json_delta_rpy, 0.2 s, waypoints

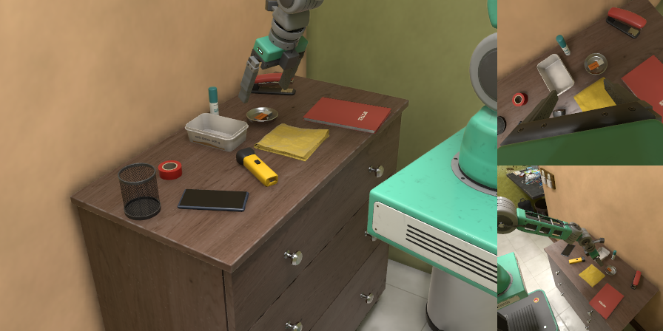R 650 -70 850, 43 -2 -90, -10 -99 -3, 106. Camera -249 813 1396, 64 -58 -51, -69 -72 -4

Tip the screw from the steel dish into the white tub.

{"arm": {"position": {"x": 31.2, "y": -38.2, "z": -29.3}, "rotation": {"roll": -1.4, "pitch": -2.6, "yaw": 0.5}}}
